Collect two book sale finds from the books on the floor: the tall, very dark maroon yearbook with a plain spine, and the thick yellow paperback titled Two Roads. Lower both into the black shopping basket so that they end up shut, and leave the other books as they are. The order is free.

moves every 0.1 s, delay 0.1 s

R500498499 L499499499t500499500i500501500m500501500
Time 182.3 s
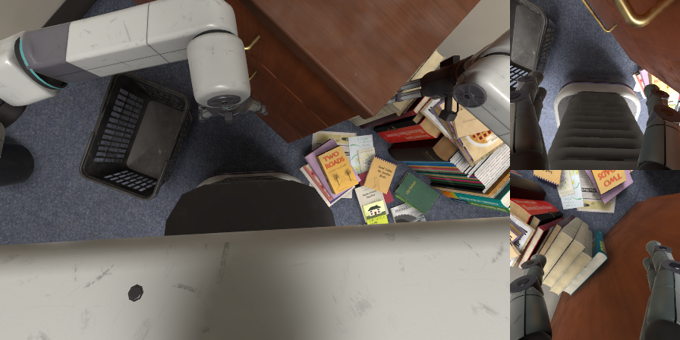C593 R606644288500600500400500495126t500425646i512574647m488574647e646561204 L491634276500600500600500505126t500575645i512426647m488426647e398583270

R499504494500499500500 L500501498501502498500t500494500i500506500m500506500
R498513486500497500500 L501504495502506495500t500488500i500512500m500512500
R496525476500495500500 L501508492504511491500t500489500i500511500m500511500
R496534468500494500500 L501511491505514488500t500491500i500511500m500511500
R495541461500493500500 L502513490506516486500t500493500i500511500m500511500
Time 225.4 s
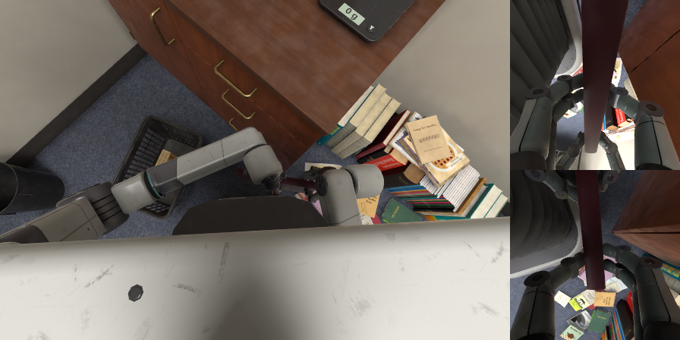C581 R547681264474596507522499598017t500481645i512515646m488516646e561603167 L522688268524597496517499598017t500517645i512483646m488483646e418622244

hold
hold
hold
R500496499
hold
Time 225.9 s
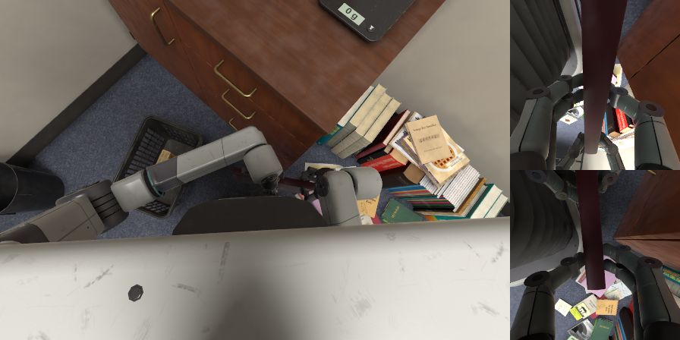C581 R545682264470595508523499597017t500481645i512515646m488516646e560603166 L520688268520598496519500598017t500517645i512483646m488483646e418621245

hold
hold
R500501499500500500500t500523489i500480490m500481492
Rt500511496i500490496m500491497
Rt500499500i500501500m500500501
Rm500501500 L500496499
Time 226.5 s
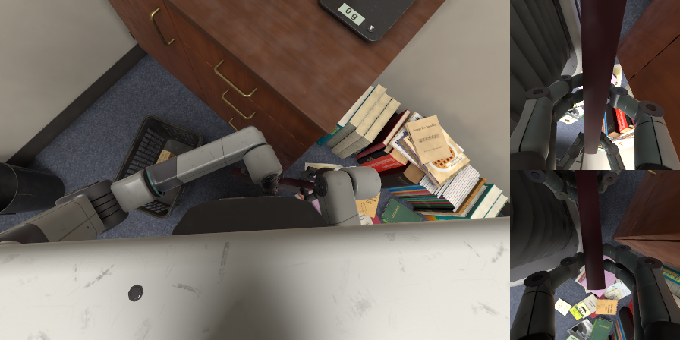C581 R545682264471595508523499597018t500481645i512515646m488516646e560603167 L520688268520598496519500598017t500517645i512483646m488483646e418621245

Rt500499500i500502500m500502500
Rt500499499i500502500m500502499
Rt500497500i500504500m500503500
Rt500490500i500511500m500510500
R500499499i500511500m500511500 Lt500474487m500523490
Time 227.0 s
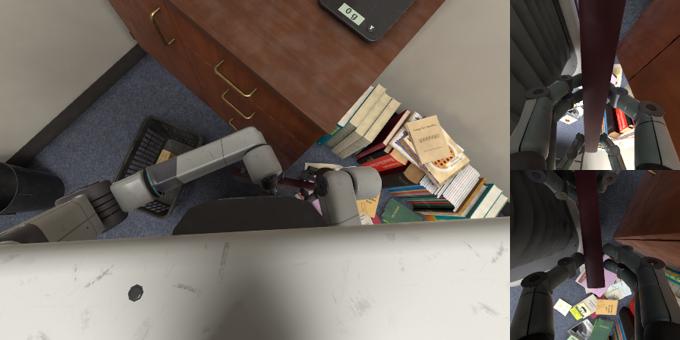C581 R545682264470595508523499597025t500477645i512519646m488519646e560603167 L520688268520598497519500598017t500517645i512483646m488483646e417621245

Rt500494500
hold
hold
hold
L491496501500499500500
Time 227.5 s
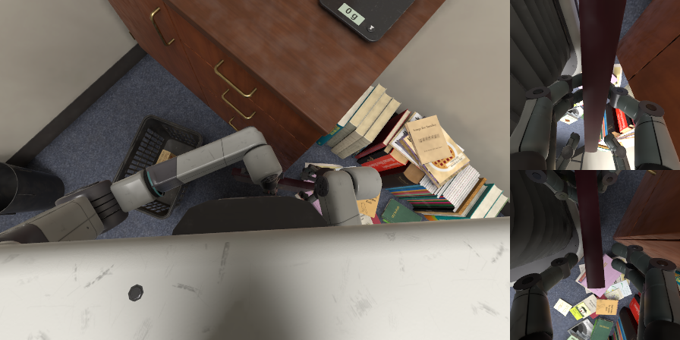C581 R545682264470595508523499597044t500469645i512529647m488530646e560603167 L520688268520598497519499598017t500517645i512483646m488483646e418621245

L479496503500497500500
R506501498 L464496505500495501500
R514504496 L455495506500494500500
R521506495 L450496507500494500500
R523506495 L448496507500494500500
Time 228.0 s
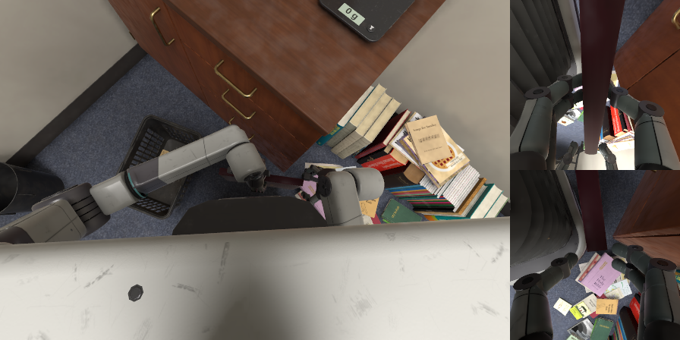C581 R548683263470595508523499597044t500469645i512530647m488530646e561603166 L507688270520598498513500599017t500517645i512483646m488483646e407618242

R524506495 L448496507500493500500
R524506495 L448496507500493500500
R522505496 L448497508500493501500
R517504496 L450496507500493501500
R511502497 L449496507500493500500
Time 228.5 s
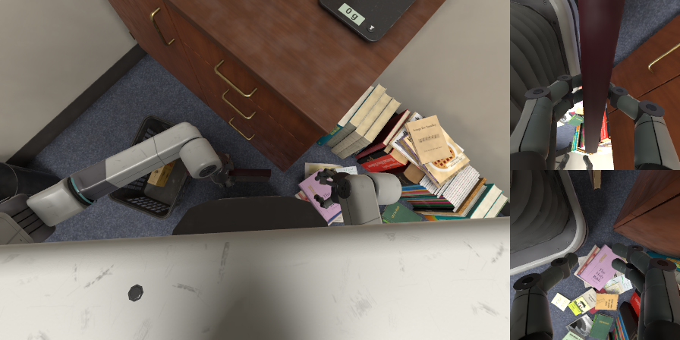C581 R559687261470595508523499597044t500469645i512530647m488530646e568602166 L481688274521598500501500600017t500517645i512483646m488483646e386608235

R505500498 L450496507501492500500
L453497506501490500500
L455498505500488500500
L454499504500486500500
L455499503500483501500
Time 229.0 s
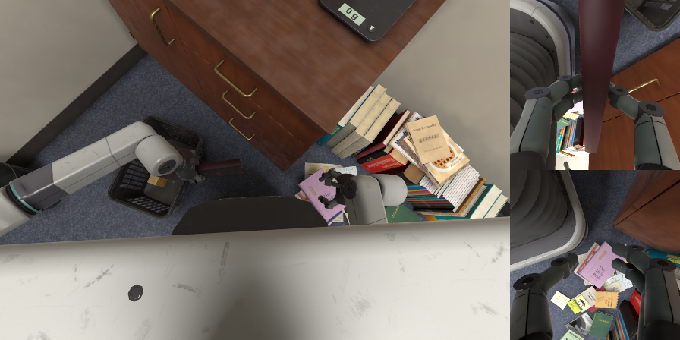C581 R562687260470595508523499597044t500469645i512530647m488530646e569602165 L455689278520598504484500599017t500517645i512483646m488483646e371595228

L457499502500481501500
L460500501500479500500
L461501502500477500500
L463502503500477500500e489480495
L463502505500477501500
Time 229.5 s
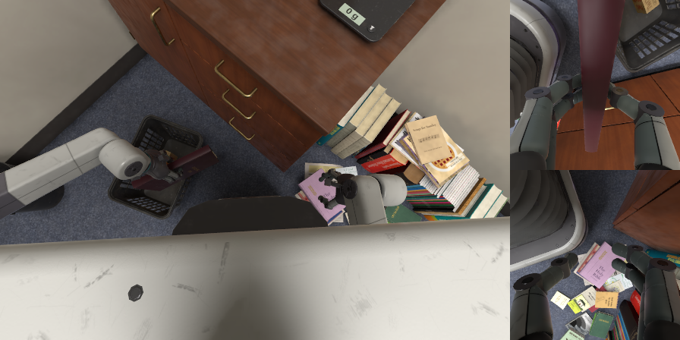C581 R562687260470595508523499597044t500469645i512530647m488530646e569602165 L433691280518598510451500587017t500517645i512483646m488483646e363583222

L461503507500477501500
R501499500 L463503508500477500500
L462504510500477500500
L465503510500478501500
L466502510500479501500
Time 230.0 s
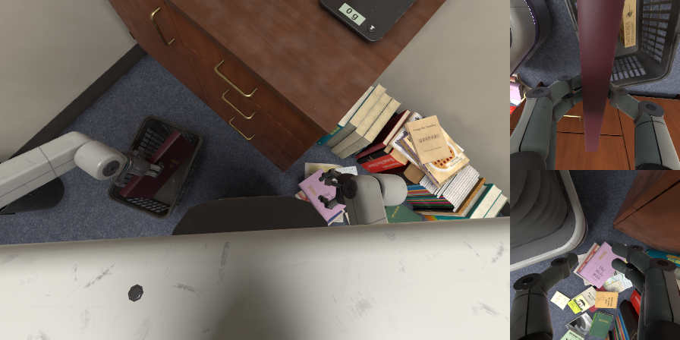C581 R563687260470595508523499597044t500469645i512530647m488530646e569602165 L414695284512598516420500560017t500517645i512483646m488483646e360577220

L474501508500483500500
L481500505500488500500
L490498503500493501500
hold
hold
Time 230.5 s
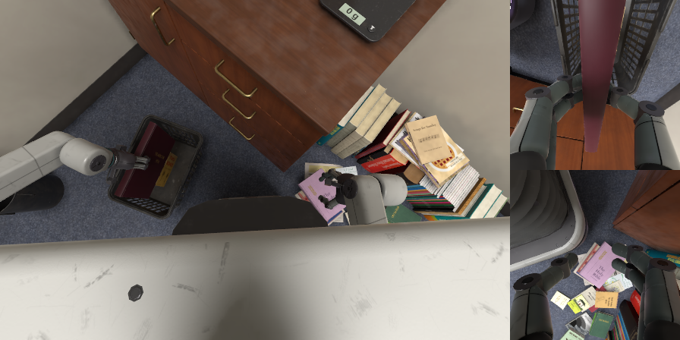C581 R563687260470595507523499597044t500469645i512530647m488530646e570602165 L401698288507598518407500536017t500517645i512483646m488483646e359576219

hold
L502507498
L502520497501501499500
L502534496
L501540497
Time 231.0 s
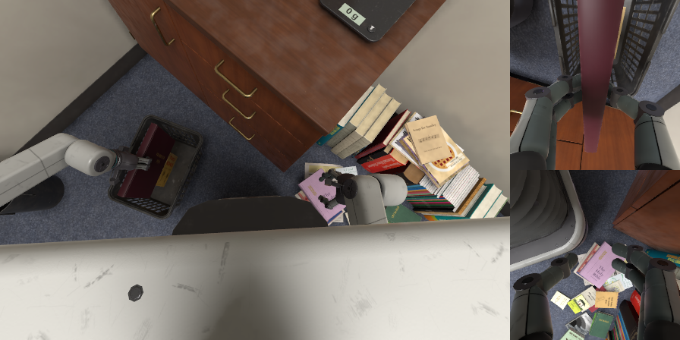C581 R563687260470595507523499597044t500469645i512530647m488530646e569602165 L401703288507598519407500536017t500517645i512483646m488483646e361580219

L501545498
L502546499e523533508
L501545499
L500546499
L500546499
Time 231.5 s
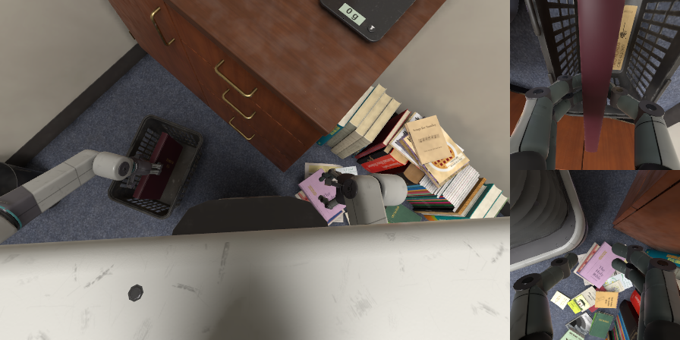C581 R563687260470595507523499597044t500469645i512530647m488530646e569602165 L402728287508598519407501536017t500517645i512483646m488483646e373597222

L500544500
L500542499
L500536500
L500527500
L500517500
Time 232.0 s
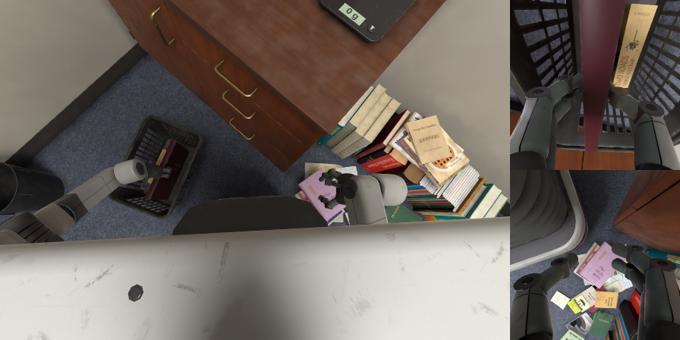C581 R563687260470595507523499597044t500469645i512530647m488530646e569602165 L402752287508598519407501536017t500517645i512483646m488483646e393614228

L499510500t500475488m500524489
L500508500
L502506498501500502500
L505502498501500504500
L507499497502500505500
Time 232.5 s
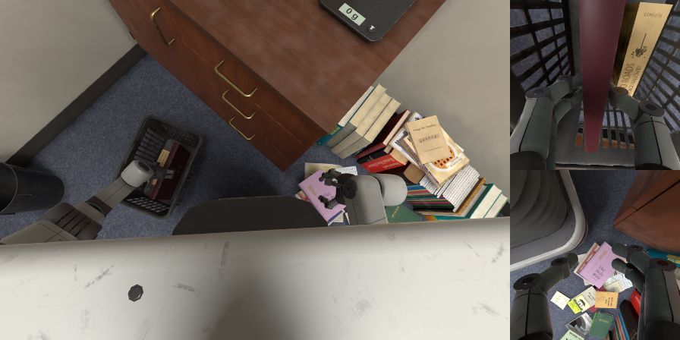C581 R563687260470595507523499597044t500469645i512530647m488530646e569602165 L402760287507598519407500536017t500518645i512483646m488483646e405620232

L508498497502500505500
L510498495502500505500
L509497496502500505500
L510497495501500505500
L508497495501500505500e495497504
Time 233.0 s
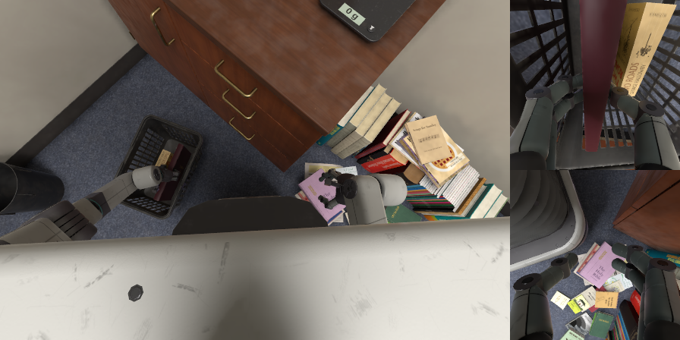C581 R562687260470595508523499597044t500469645i512530647m488530646e569602165 L406761285499597523407490536017t500518645i512483646m488483646e402619233

L508498496502500505500e499500498
L507497497502499505500e501502494
hold
L501496500501500502500
hold
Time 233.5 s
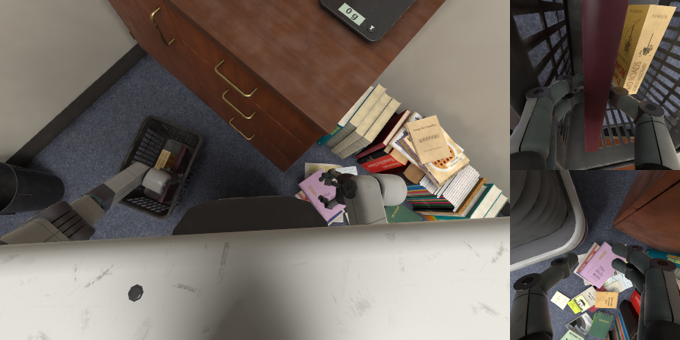C581 R562687260470595508523499597044t500469645i512530647m488530646e569602166 L410762284491596525408482535017t500518645i512483646m488483646e402619233

hold
hold
L500498500t500480491i500516494m500518493
L499499500500500500500t500493498i500505498m500506498
L500498500499500498500t500501500i500499500m500499500
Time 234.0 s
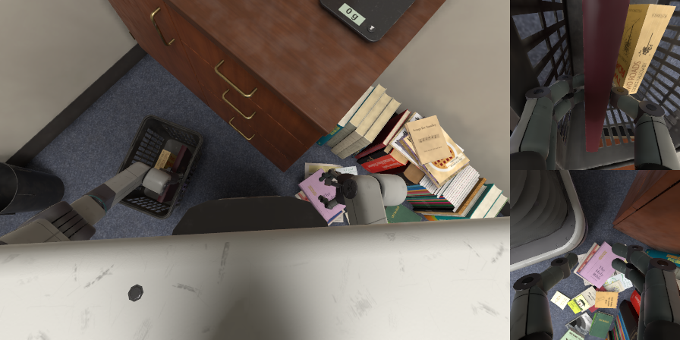C581 R562687261470595508523499597044t500469645i512530647m488530646e569602166 L410762284491596526408482536018t500518645i512483646m488483646e402619233

L499497500498500496500t500501500m500499500
L500497500498500495500t500501500i500498500m500498500
L499497500498500495500t500502500i500498500m500498500
L499496499498500495500t500505500i500494500m500494500
L498496499498500496500t500510500i500490500m500489500
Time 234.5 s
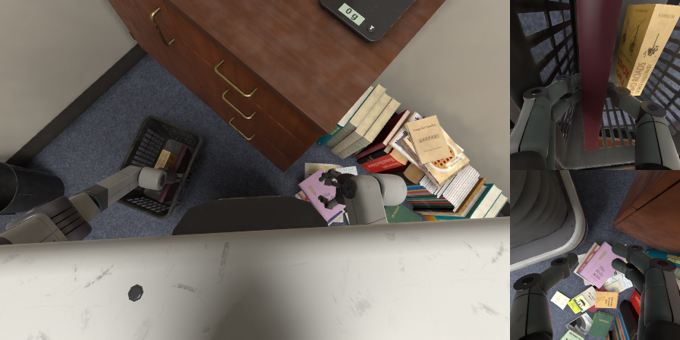C581 R562688261470595507523499597044t500469645i512530647m488530646e569602166 L410761284498598522407490536024t500521646i512480646m488480647e400618235

L499496500498500495500
L499496500498499495500
L499494499499499496500i500498500m500498500e495498496
L502491500500500497500i500499500e489495499
L503487500
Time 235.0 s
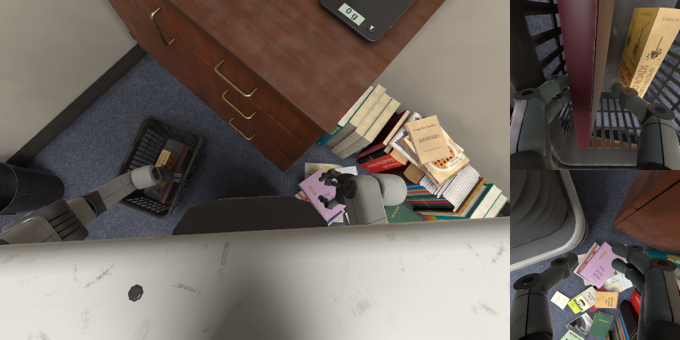C581 R562688261470595508523499597044t500469645i512530647m488530646e569602166 L409760284506598519407498536044t500531646i512470647m488469647e399617234

L504483499500500499500m500501500
L503479499
L503474498
L501465499
L499455500
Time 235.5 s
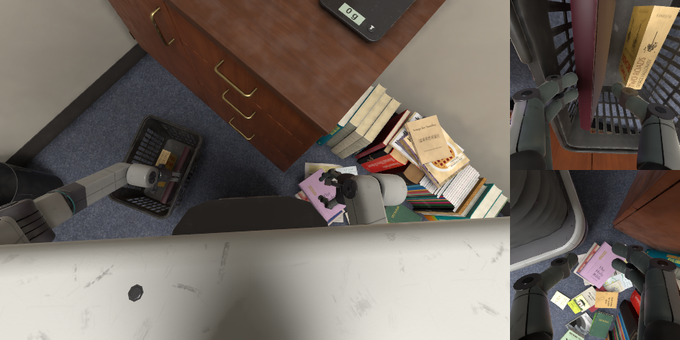C581 R562687260470595508523499597044t500469645i512530647m488530646e569602166 L411750283507598519407499536044t500531646i512470647m488470647e388610234

L498449501
L499449500
L499449500e472468493
L500452501e476469496
L500462501
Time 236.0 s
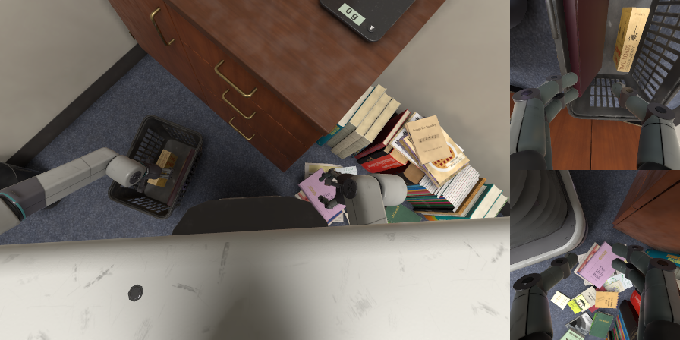C581 R562688261470595508523499597044t500469645i512530647m488530646e569602166 L409724284506598519407499536044t500531646i512470647m488470647e370594228

L500473499
L500485500
hold
L501498500
hold
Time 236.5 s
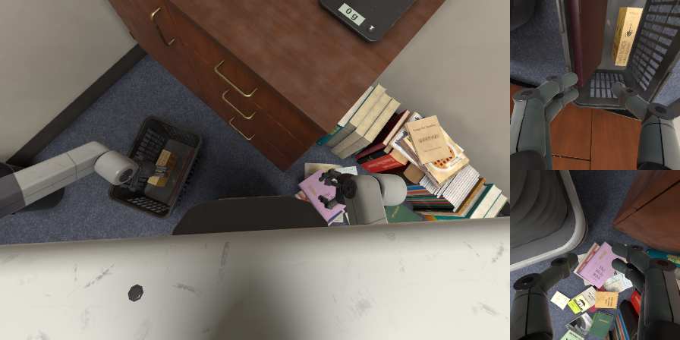C581 R562688261470595507523499597044t500469645i512530647m488530646e569602166 L409715284507598519407500536044t500531646i512470647m488470647e365586227

hold
hold
hold
hold
hold
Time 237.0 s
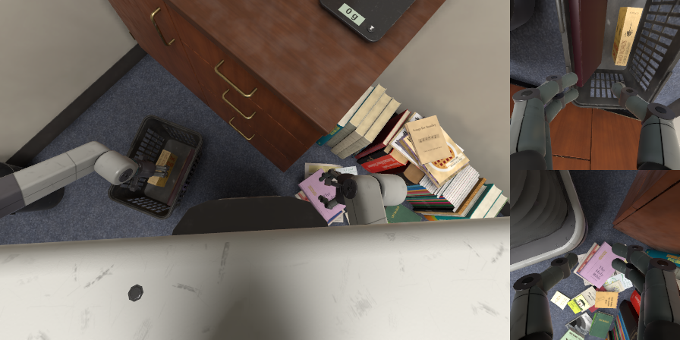C581 R562688261470595508523499597044t500469645i512530647m488530646e569602166 L409715284507598519407500536044t500531646i512470647m488470647e365586227

done
